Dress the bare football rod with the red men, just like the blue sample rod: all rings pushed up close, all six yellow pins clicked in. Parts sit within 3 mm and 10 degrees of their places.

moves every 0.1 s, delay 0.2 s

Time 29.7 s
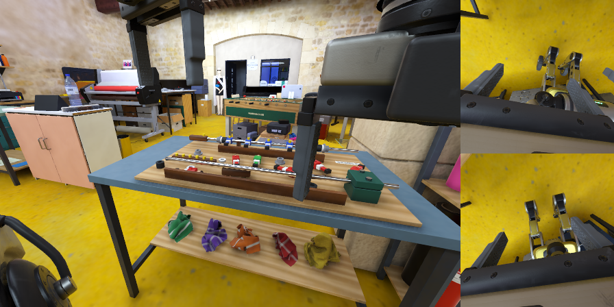C520 R530527280500600500579500439110e581484231 L477501319500600500579500439110e422480287 E539521

hold
R500498500 L500498500
R500494500e500494500 L500494500e500494500
R500488500e500487500 L500488500e499487500
R500482500e500481500 L500482500e500481500
R500477500e500479500 L500477500e501479500
R500474500e499478500 L500474500e502478500
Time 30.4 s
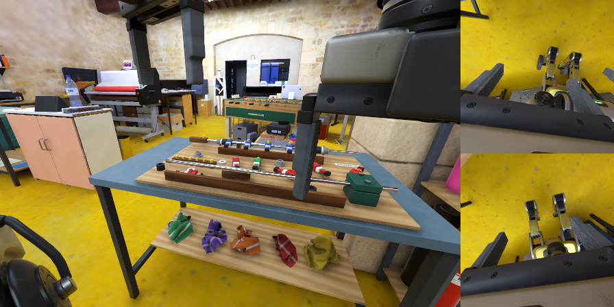C520 R530526280500600500579500439110e581485231 L477500319500600500579500439110e422481287 E539521

R500476500e499479500 L500476500e502478500
R500479500e500480500 L500479500e501479500
R500481500e500480500 L500482500e499480500
R500481500e500480500 L500481500e499480500
R500480500e500480500 L500480500e500480500
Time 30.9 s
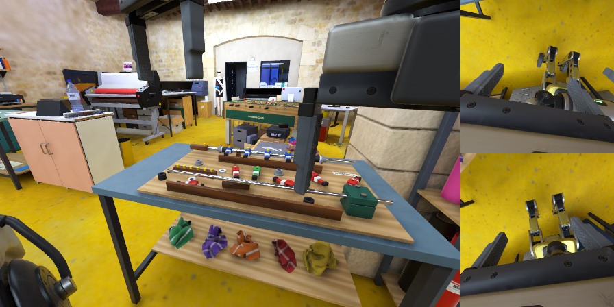C520 R530525280500600500579500439110e581485231 L477499319500600500579500439110e423481287 E539521

R500480500e500480500 L500479500e500480500
R500480500e500480500 L500480500e500480500
R500481500e500480500 L500481500e500480500
R500480500e500480500 L500481500e500480500
R500480500e500480500 L500480500e500480500
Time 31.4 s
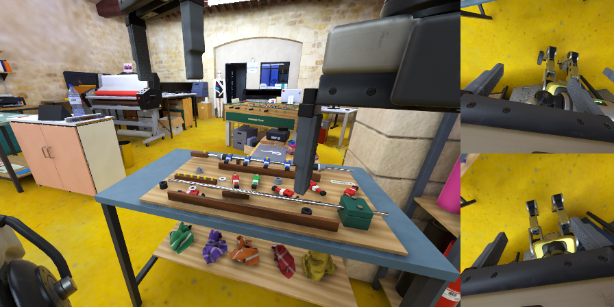C520 R530525280500600500579500439110e581485231 L477499319500600500579500439110e423481287 E539521

R500481500e500480500 L500480500e500480500
R500481500e500480500 L500481500e500480500
R500483500e501481500 L500483500e498481500
R500488500e502483501 L500488500e497484501
L500495500
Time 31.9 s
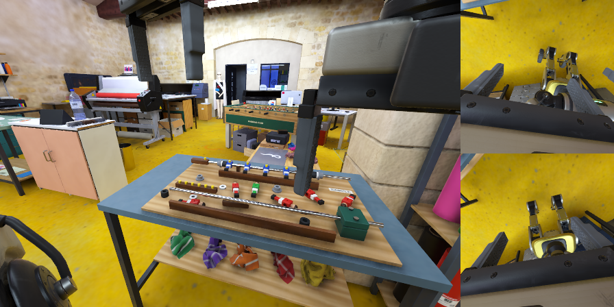C520 R530525280500600500579500439110e581485231 L477499319500600500579500439110e423481287 E539521

hold
hold
R500498500
hold
hold
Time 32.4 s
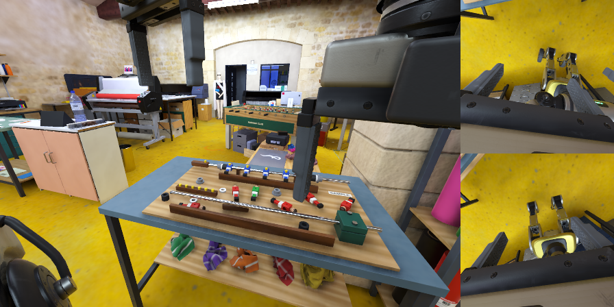C520 R530527280500600500579500439110e581484231 L477501319500600500579500439110e422480287 E539521

R500500500 B503500505
B509500517
B516500531
B522501543
R500500501 L499500501 B528502554
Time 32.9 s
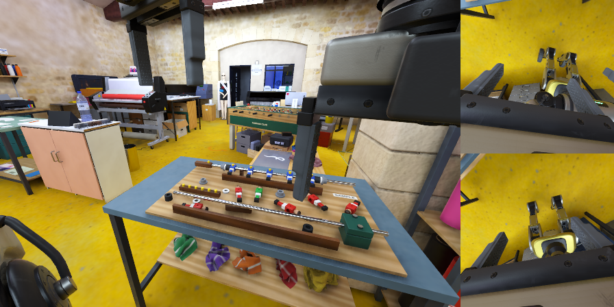C520 R530527280500600500579500439110e581484229 L477501319500600500579500439110e422480288 E539521

R499500501 B532502563
B535502569
B537502572
B537502572
B536503570
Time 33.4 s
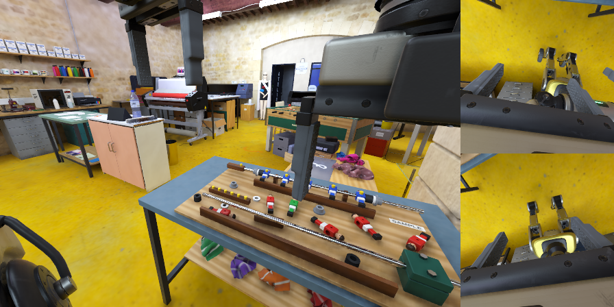C520 R530527280500600500579500439110e580484227 L477501319500600500579500439110e422480288 E539521

B534503566
B530502558
B524501548
B518500536
B512500523
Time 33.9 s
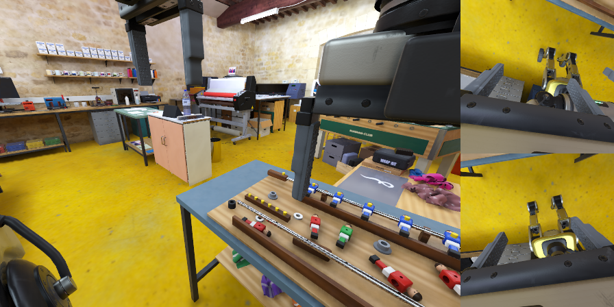C520 R530527280500600500579500439110e580484228 L477501319500600500579500439110e422480287 E539521

L501500499 B506500510
R501500499 B506500494
B515500477
L502500501 B528499461
B540498449
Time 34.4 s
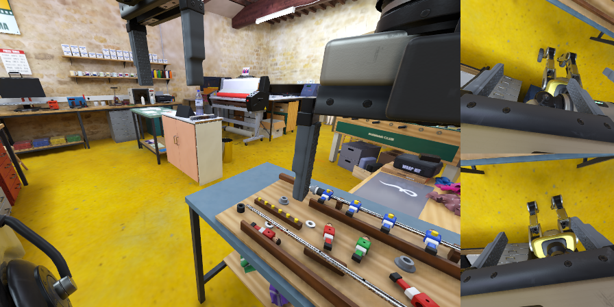C520 R530527280500600500579500439110e581484232 L477501319500600500579500439110e421480287 E539521

B547498439
L502500500 B550497434
B550497434
R501500499 B546497438
B539498447
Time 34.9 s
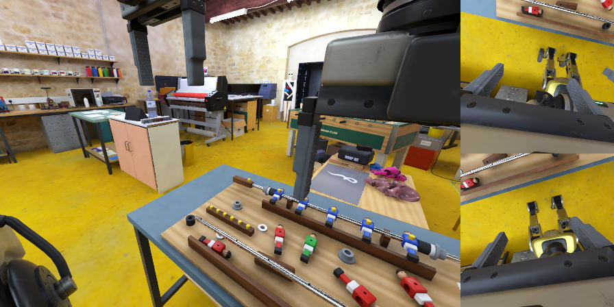C520 R530527280500600500579500439110e581484231 L477501319500600500579500439110e422480287 E539521

B530499460
B519499475
R498499499 B507499490
R498499499 L497499498
hold
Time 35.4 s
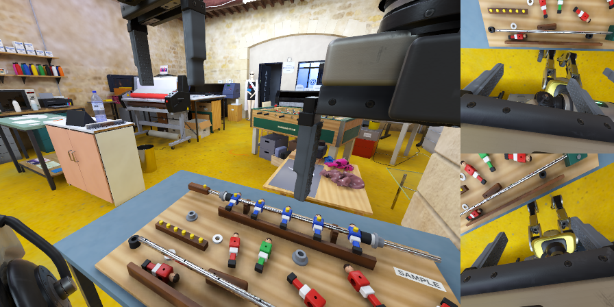C520 R530527280500600500579500439110e581484230 L477501319499600499579500439110e421480286 E539521

hold
hold
hold
hold
hold
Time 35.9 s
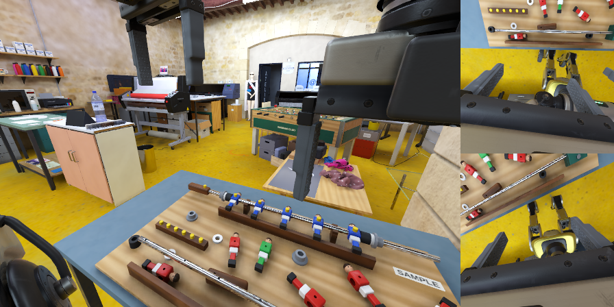C520 R530527280500600500579500439110e581484231 L477501319500600500579500439110e422480287 E539521

hold
E497510
E489533
E480557
E476569
E480558
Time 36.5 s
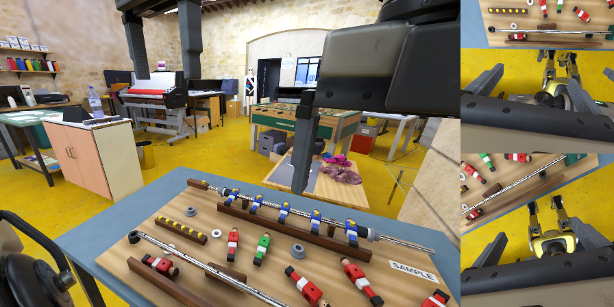C523 R529526281500600500580500440110e581483232 L476500319500600500580500440110e421479286 E538524

hold
hold
hold
hold
hold
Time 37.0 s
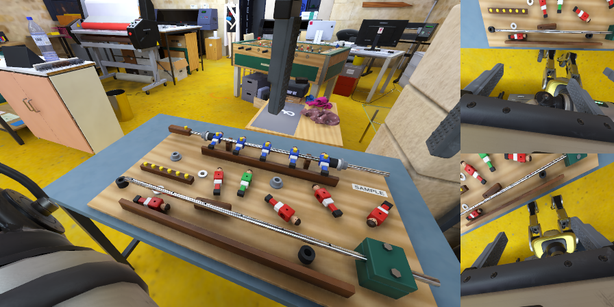C538 R524520285500600500585500448110e580477241 L467494317500600500585500448110e416473280 E533539

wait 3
L502501500500500499500
L505501501500499497500
L508502501500499495500
L511503501499498494500
L514503500499497492500
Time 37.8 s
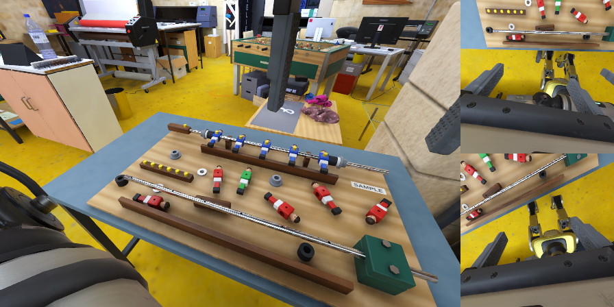C538 R524520285500600500586500448110e580477241 L469494317503600500586498449110e416473280 E533539

L518503500498497490500e496506507
L522502500497496487500e495507510
L524501500496495486500e494507509
L527499498495494484500e494508508
L529497496494493482500e493510509
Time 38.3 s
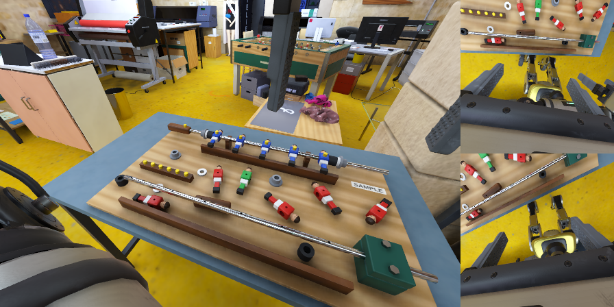C538 R524520285500600500586500448110e580477241 L478496318522598497587479455110e414476283 E533539

L530494495492492481500e492511510
L531490494489491479500e492512511
L532486493486490478500e492513511
L531482492483490477500e492514511
L529476492480489476500e491515511
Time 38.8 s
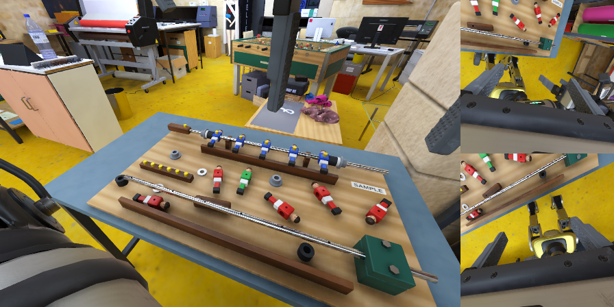C538 R524520285500600500586500448110e580477241 L495492315556582489578443474110e410481288 E533539

L526470492477489476500e491517512
L522465493474489476500e491518512
L517461496470489476500e491520511
L510456500466490475500e490521511
L503453504463491475500e490523511
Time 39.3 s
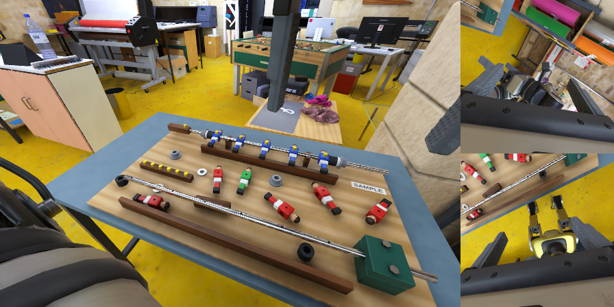C538 R524520285500600500586500448110e580477241 L510476312589541479545413520110e406489294 E533539

L496453509461492476500e491524510
L489454516458494476500e491525509
L482456522455496475500e491525508
L475462529453498475500e491527507
L468468535452500475500e492527506
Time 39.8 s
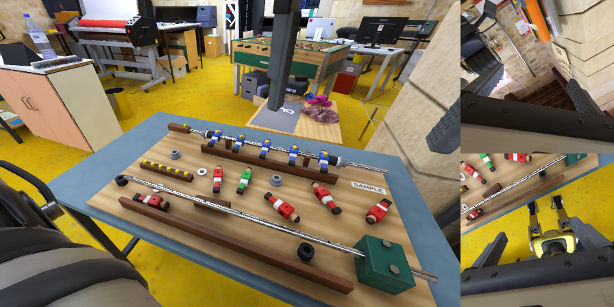C538 R524520285500600500586500448110e580477241 L508451317597480486500443582110e401501299 E533539

L463476541451502475500e492528505
L458486545450503474500
L455498547450504473500
L454509548451505472500
L454521549451505472500
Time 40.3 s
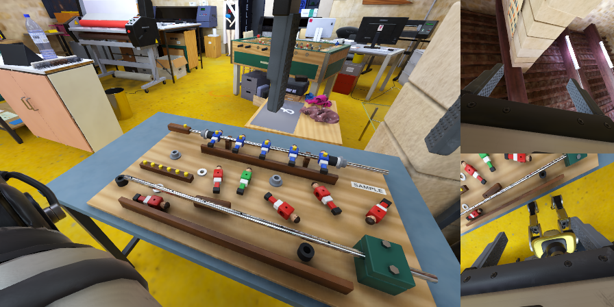C538 R524520285500600500586500448110e580477241 L488438338575439526496535594110e396516302 E533539

L457532547455501475500
L466544546462493485500
L474554544467487496500
L478562538468485502500
L477574535466486506500
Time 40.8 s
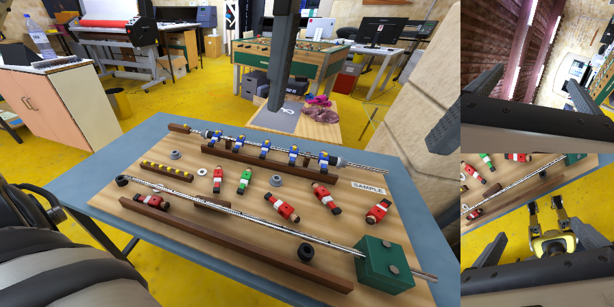C538 R524520285500600500586500448110e581477241 L465455363547453575524588540110e393531301 E533539

L466607542458488510500
L458641540449492513500
L462634523450494504500e497530488
L471595506459488488500e496512489
L475565499466480480500e496503492
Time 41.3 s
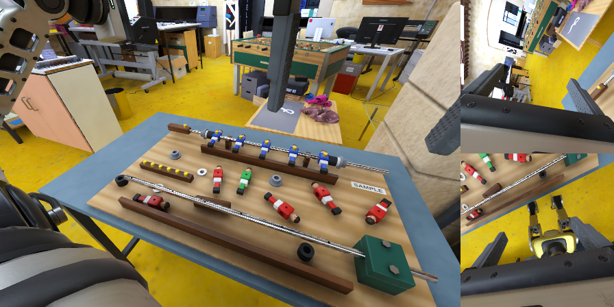C538 R524520285500600500586500448110e581477241 L447513383530529591509594467110e393545299 E533539

L475555496469476479500e496501493
L475553493471474480500e497501494
L476550489473473482500e496502492
L476546486475473485500e496500492
L476542483476473487500e496498493
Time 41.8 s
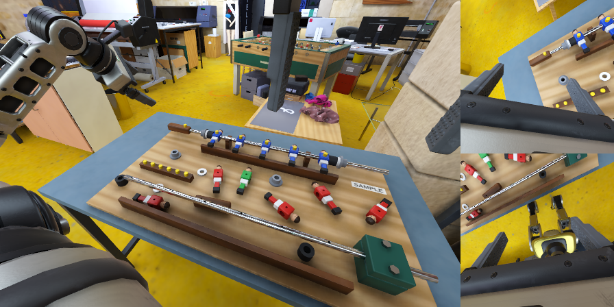C538 R524520285500600500586500448110e580477241 L433548381517571569559548435110e390549293 E533539

L478538482478473489500e497500494
L479534481480473491500e497500494
L480530480482474493500e497499494
L480526479483475494500e497499494
L482523479484477495500e497498494
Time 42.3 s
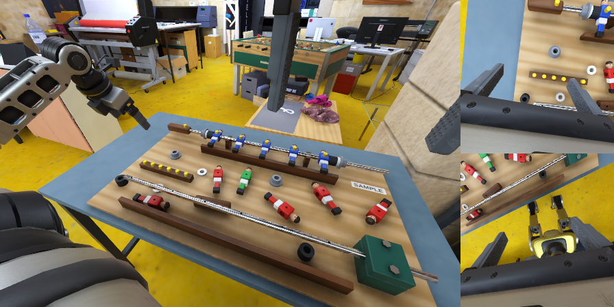C538 R524520285500600500586500448110e580477241 L421570371508591541593508465110e388550289 E533539

L484520481486478497500e497498494
L485517482488480498500e498498496
L486515483489482499500e498499496
L488513484490483500500e498498496
L490510486491485500500
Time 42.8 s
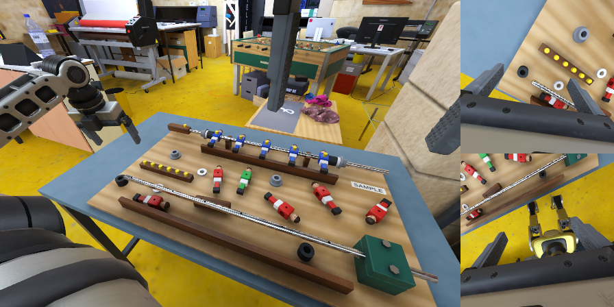C538 R524520285500600500586500448110e580477241 L412582360503598517600496506110e387549286 E533539

L491508487492488500500
L493507489494490500500
L494505492496492501500
L496503495497494501500e499497499
L498502496497496500500e499496500
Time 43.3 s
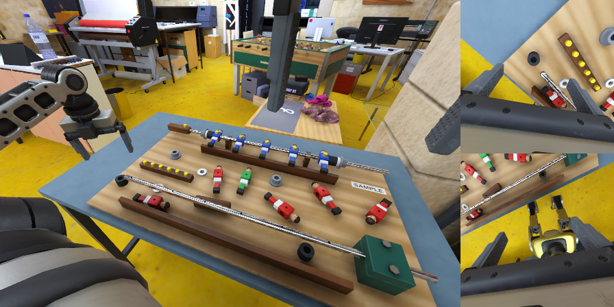C538 R524520285500600500586500448110e580477241 L407587353501600503595498531110e386549284 E533539

L499501498
L499500500500500500500
hold
hold
hold
L501510500500500500460
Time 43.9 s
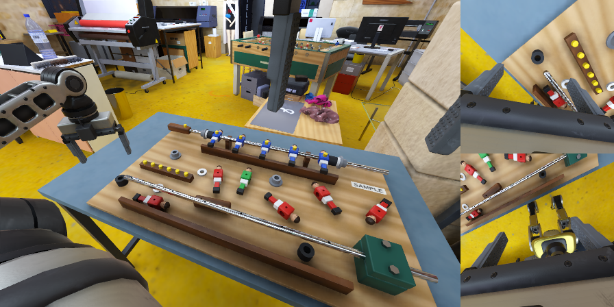C538 R524520285500600500586500448110e580477241 L406587351500600500593500536110e386548284 E533539

L501521500500500500460
L500531501500500500460e501511496
L500538501500500500479
L500540501
L500538500e503512497
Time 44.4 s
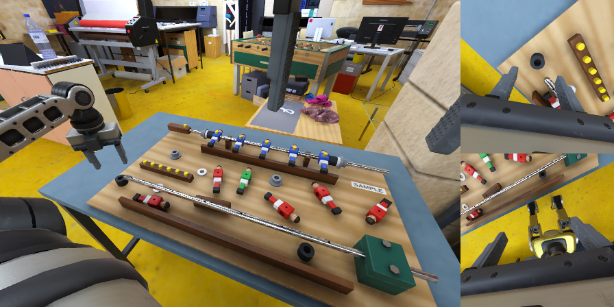C538 R524520285500600500586500448110e580477241 L406598352500600500593500536051e386550283 E533539

L500531500
L501522501
L500513500
L500508500
L500505500
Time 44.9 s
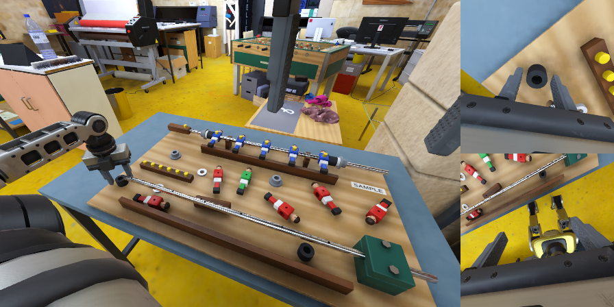C538 R524520285500600500586500448110e581477241 L406615352500600500593500536049e387555282 E533539

L500503500
hold
L500501500
L500500500500501500460
L500500500500501500460
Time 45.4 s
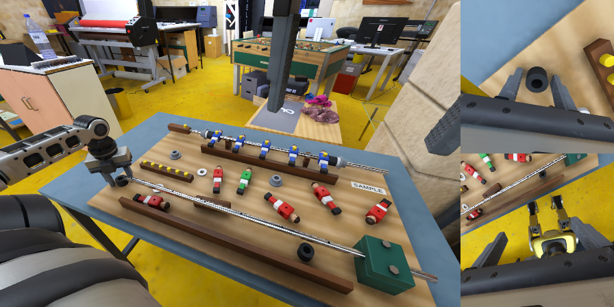C538 R524520285500600500586500448110e581477241 L406617352500600500593500536049e388556282 E533539

L500500500500500500463
hold
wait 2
L501491502
L502482508
L506477523
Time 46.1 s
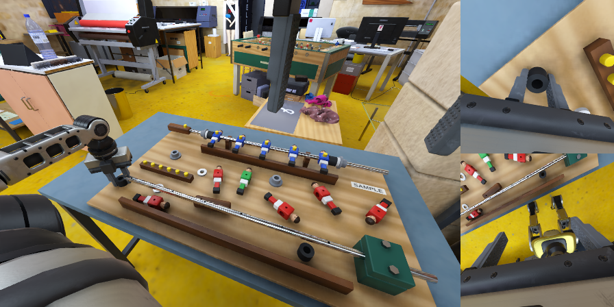C538 R524520285500600500586500448110e581477241 L406617352500600500594500535031e388556282 E533539

L510478538
L511484544
L510492542
L508499540e533439547
L506509538e544458546
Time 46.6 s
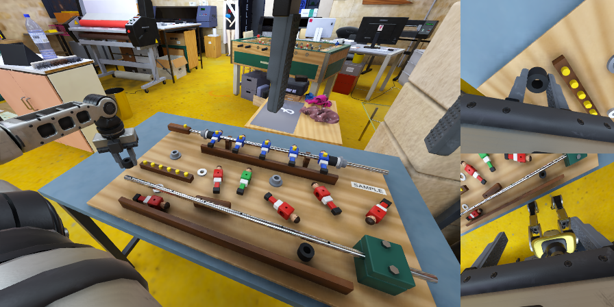C538 R524520285500600500586500448110e581477241 L410607366500600499594500535031e391543297 E533539

L508520530e542484537
L505521516e525500520
L501518504e512504509
L500512499e506501504
L500507499e504500503
